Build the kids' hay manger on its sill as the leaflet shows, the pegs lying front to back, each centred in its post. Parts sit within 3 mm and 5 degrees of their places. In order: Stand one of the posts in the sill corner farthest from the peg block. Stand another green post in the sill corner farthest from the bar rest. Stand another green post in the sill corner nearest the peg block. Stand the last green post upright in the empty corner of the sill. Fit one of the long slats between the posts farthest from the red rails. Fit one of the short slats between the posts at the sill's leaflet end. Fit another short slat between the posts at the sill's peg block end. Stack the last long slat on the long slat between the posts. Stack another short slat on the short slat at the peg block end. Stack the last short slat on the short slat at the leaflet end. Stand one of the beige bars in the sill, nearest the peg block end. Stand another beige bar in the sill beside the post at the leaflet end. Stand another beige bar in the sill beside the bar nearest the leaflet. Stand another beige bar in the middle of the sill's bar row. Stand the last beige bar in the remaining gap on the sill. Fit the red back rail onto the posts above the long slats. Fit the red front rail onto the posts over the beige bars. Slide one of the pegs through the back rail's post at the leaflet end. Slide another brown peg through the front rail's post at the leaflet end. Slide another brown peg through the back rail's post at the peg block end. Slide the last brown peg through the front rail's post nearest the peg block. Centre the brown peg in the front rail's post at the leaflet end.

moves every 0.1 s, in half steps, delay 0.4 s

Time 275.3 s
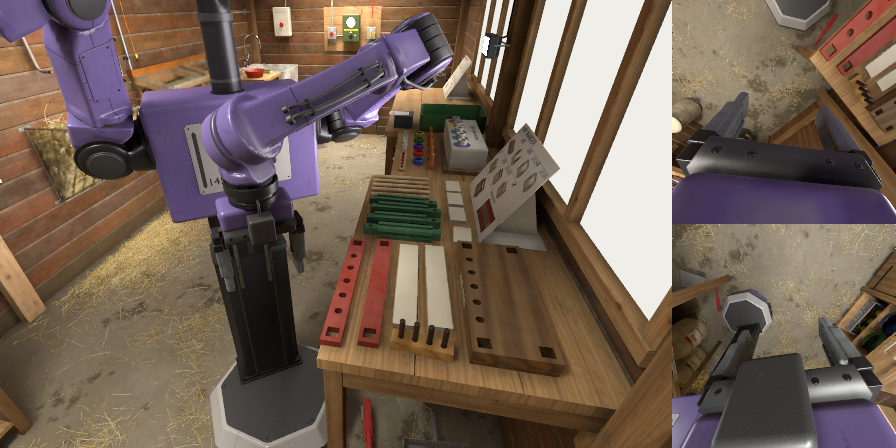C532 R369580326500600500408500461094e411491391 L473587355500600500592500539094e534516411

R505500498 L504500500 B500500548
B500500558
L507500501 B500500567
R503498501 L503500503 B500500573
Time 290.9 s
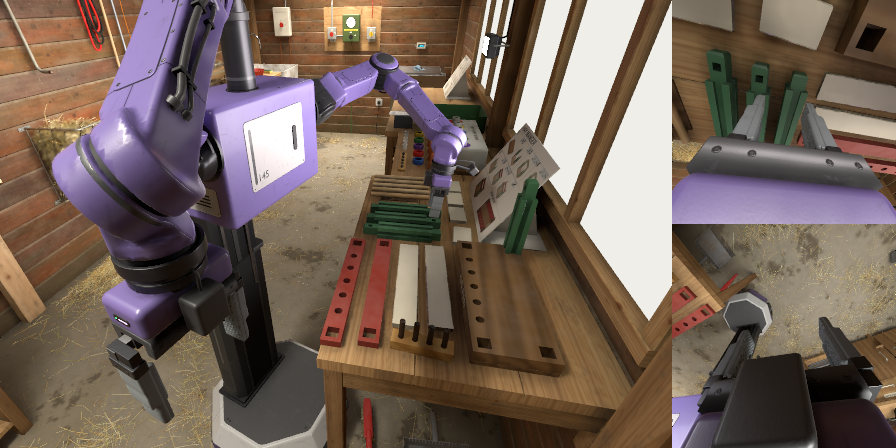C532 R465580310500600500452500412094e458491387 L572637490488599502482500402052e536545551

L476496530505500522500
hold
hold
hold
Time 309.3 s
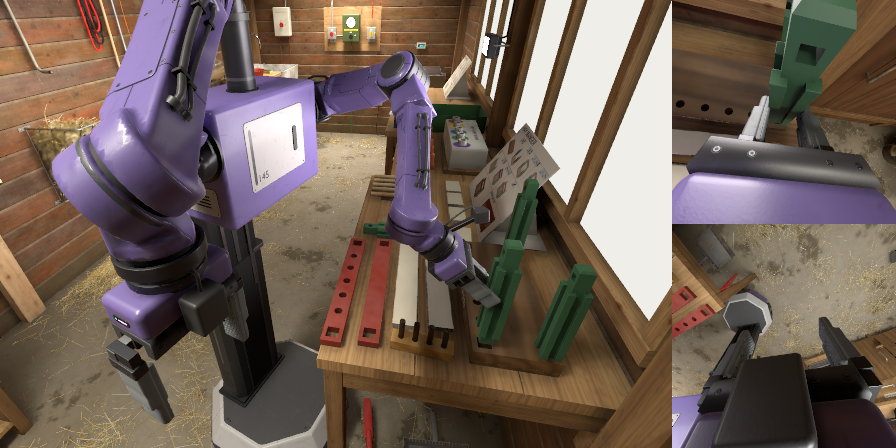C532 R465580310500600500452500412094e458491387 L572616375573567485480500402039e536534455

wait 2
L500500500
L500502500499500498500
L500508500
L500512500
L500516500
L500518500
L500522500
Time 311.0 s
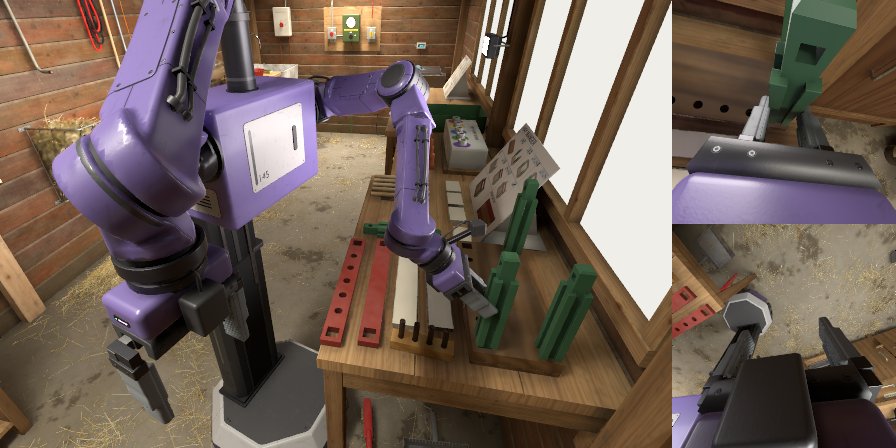C532 R465580310500600500452500412094e458491387 L572623375573567485480500402039e536539453

hold
hold
hold
L501500502500500500519
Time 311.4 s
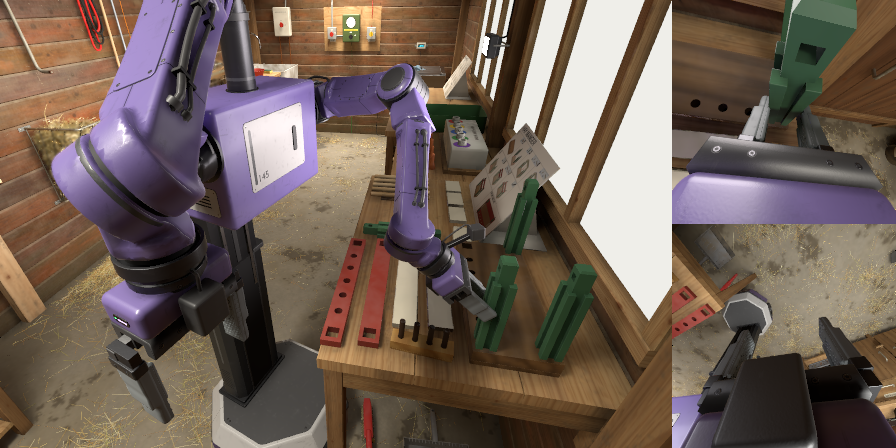C532 R465580310500600500452500412094e458491387 L572624375573567485480500402039e536540452

hold
hold
L498500501
L496496502
L490490502
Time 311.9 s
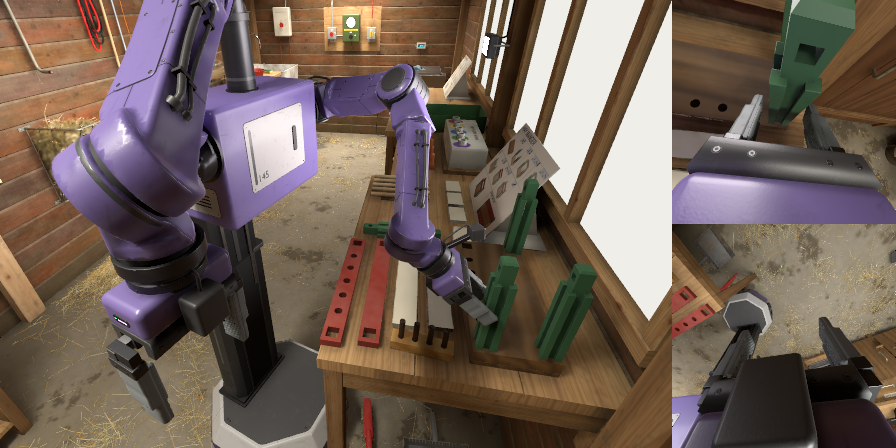C532 R465580310500600500452500412094e458491387 L572624375573567485480500402058e536540452

L482482504
L472474506
L460460509
L448442512
L449442533502500510500
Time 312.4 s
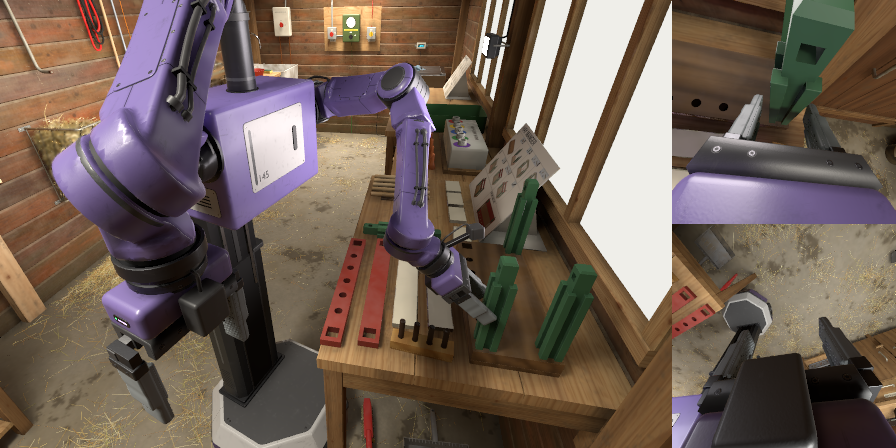C532 R465580310500600500452500412094e458491387 L571623375573567485480500402058e536539453

L462462567506500528500e526444565
L478486608510500542500
L491502644511500550500
L496508665511500550500
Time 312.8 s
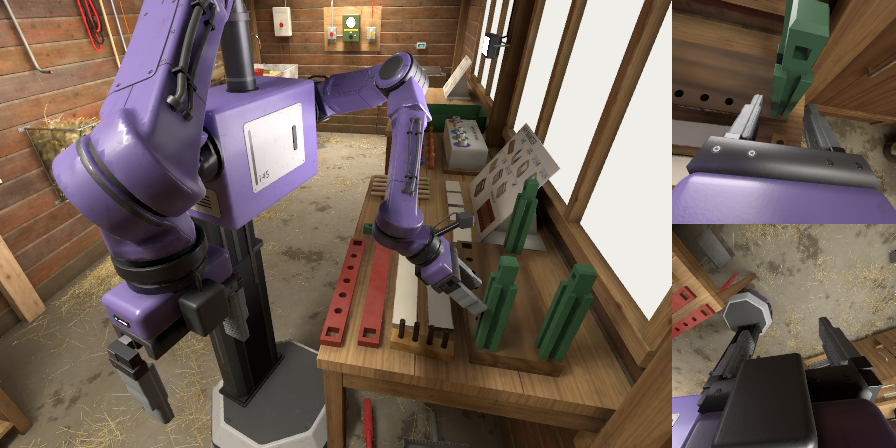C532 R465580310500600500452500412094e458491387 L565616377572567485479500402058e535533454

L499510677510500548500
L497510683509500546500
L495510683509498544500
L495510683510498542500
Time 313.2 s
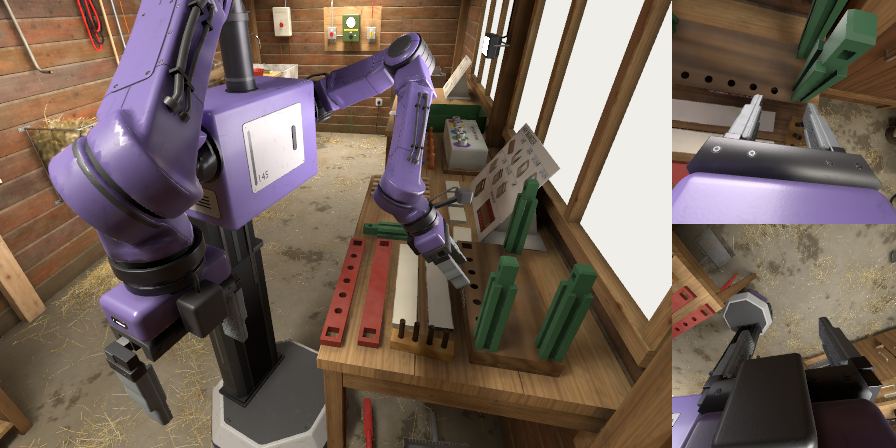C532 R465580310500600500452500412094e458491387 L562614392559580488479500402058e541527466

L498510684509498540500
L498508684508500538500
L498508684508500538500
L496508685509500535500
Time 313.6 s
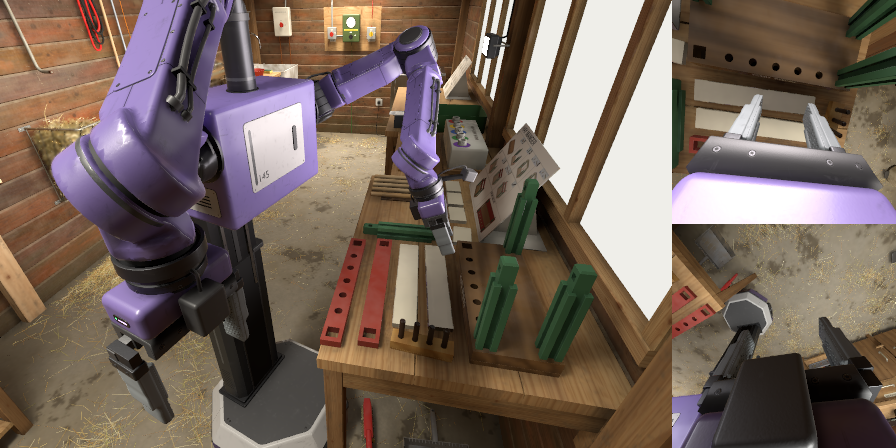C532 R465580310500600500452500412094e458491387 L562616422536593492480500402058e550525500

L496508685508500534500
L496508681507500532500
L499506675506500528500
L497506663505500522500
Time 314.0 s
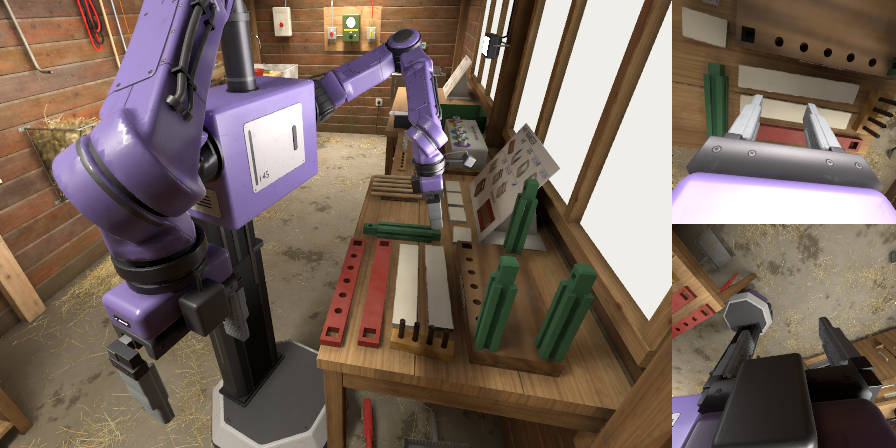C532 R465580310500600500452500412094e458491387 L563617447520598496480500402058e548527522

L497508637504502514500e395706605
L494510612502502510500
L495510594
L497508587
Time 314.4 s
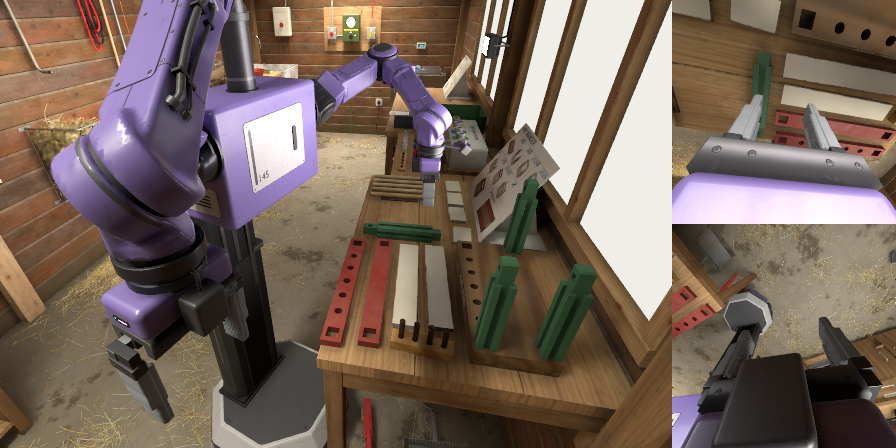C532 R465580310500600500452500412094e458491387 L563617475505600499480500402058e536538549

L499506566
hold
L499502522
hold
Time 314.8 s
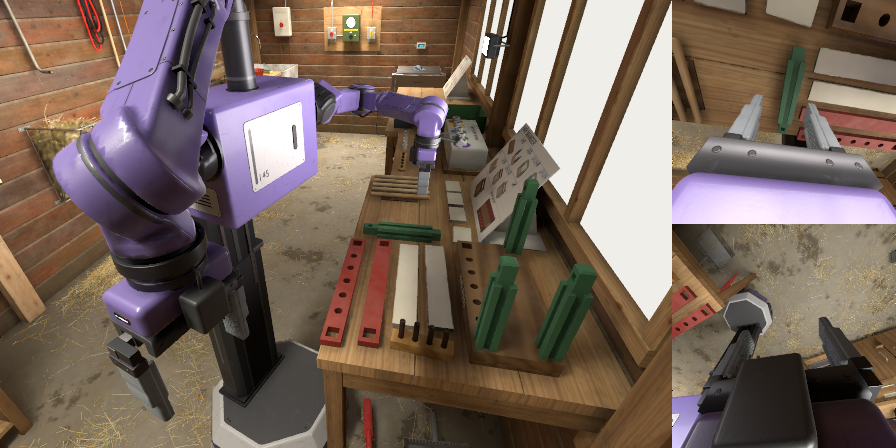C532 R465580310500600500452500412094e458491387 L563618492500600499479499402058e520568563

hold
hold
hold
hold
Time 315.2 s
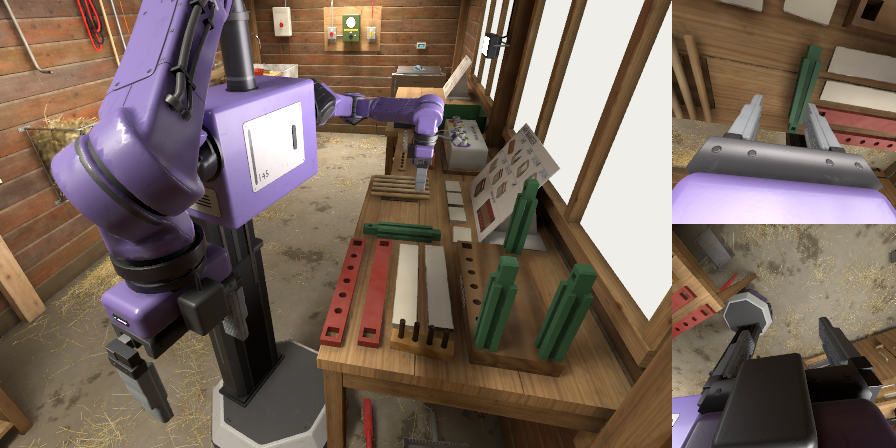C532 R465580310500600500452500412094e458491387 L563618498500600500480500402058e513575565

L501500502
L501502502
hold
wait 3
B500500509
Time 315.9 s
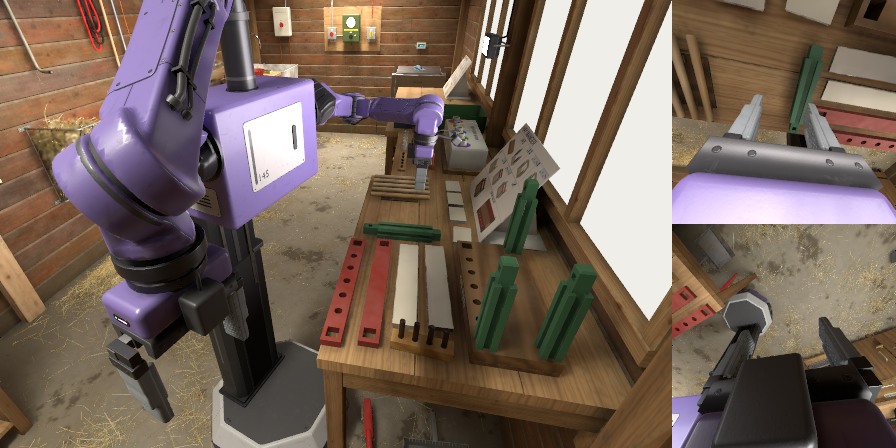C532 R465580310500600500452500412094e458491387 L563618499500600500480500402058e513575565

B500500525
B500500543
R503498503 L500500504 B500500551
B500500547
B500500532
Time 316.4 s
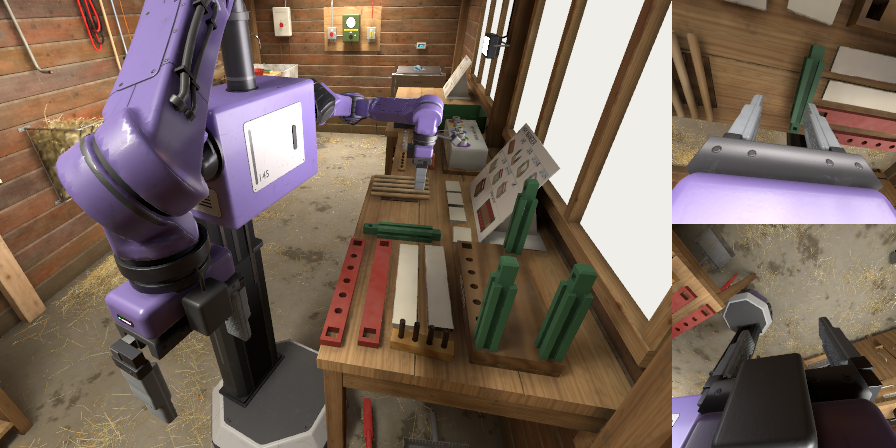C532 R469580311500600500455500411094e460491387 L562618502500600500482500402058e510575567

hold
R496502495 L499498494
hold
hold
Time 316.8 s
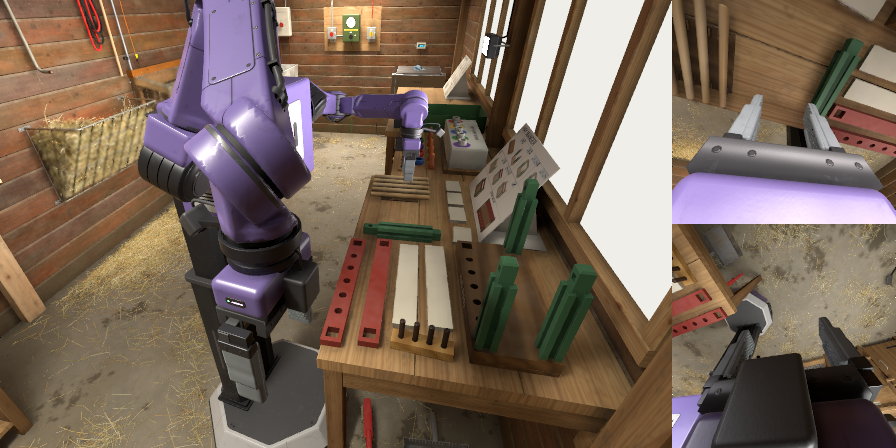C532 R488579316500600500467500406094e468491391 L555619518500600500495500400058e494575575

hold
hold
R500500500
hold
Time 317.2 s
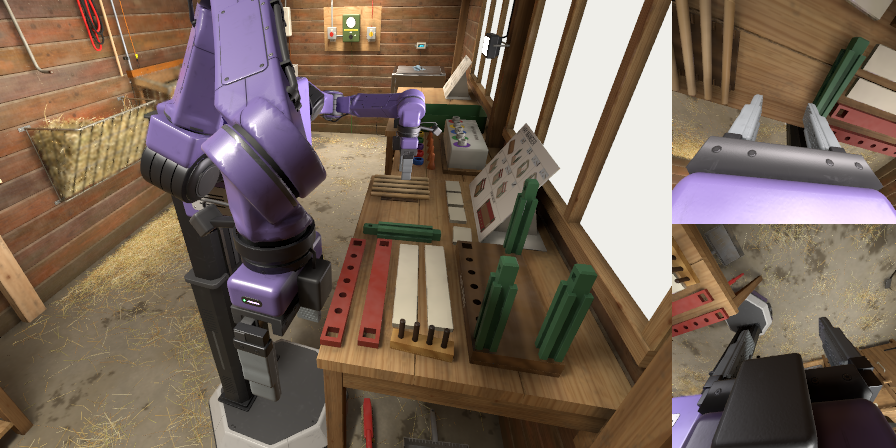C532 R487580316500600500467500406094e468491391 L555618517500600500495500400058e495575575

hold
hold
hold
L501518473500504500500
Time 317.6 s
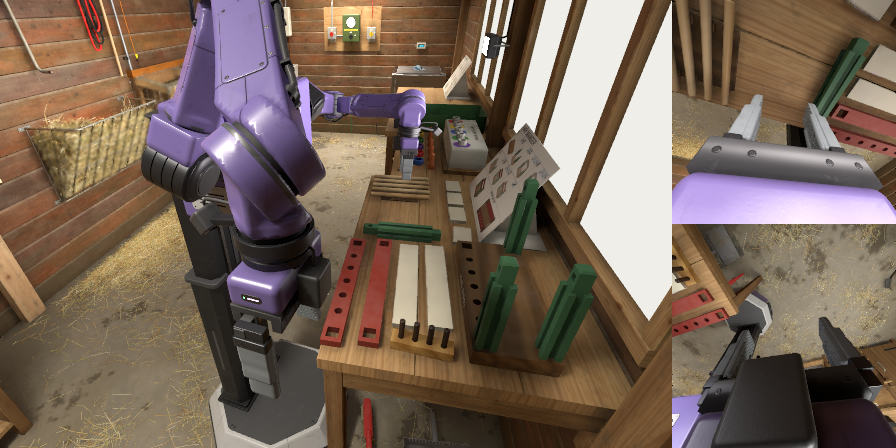C532 R487580316500600500467500406094e468491391 L555619518500600500495500400058e495575575

L502538445500510500494e548460494
L501554419500516500500e577404492
L498560407500520500500e606342477
L491562401499520498500
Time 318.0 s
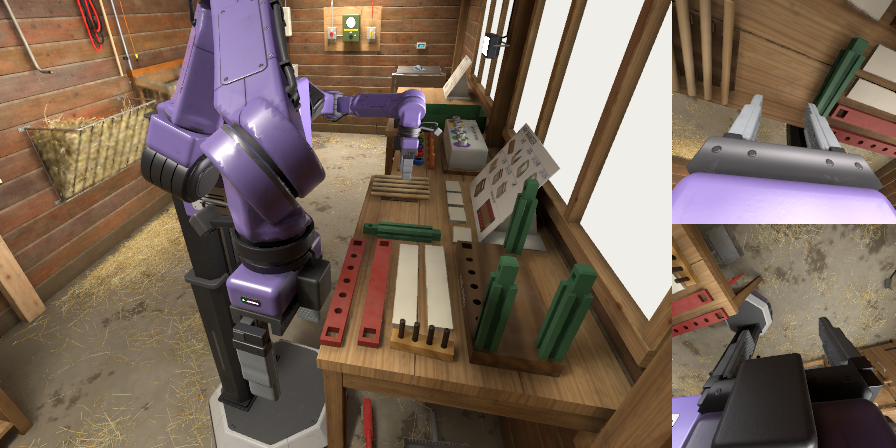C532 R487580316500600500467500406094e468491390 L555619517500600500495500400058e495575575

L480564395497514499500
L471566395496510500500
L467560405
L469550424
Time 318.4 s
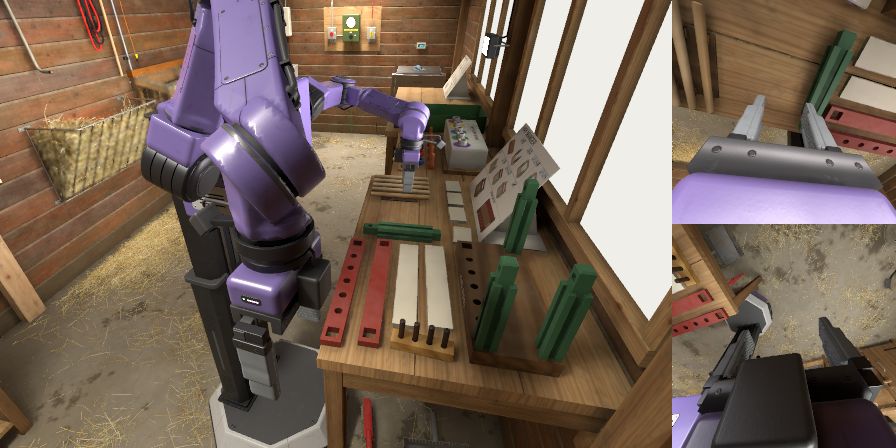C532 R488580316500600500467500406094e468491390 L555626506500600501487501401052e504564574

L476532451
L484518474
L491508489498500501500
L496502495
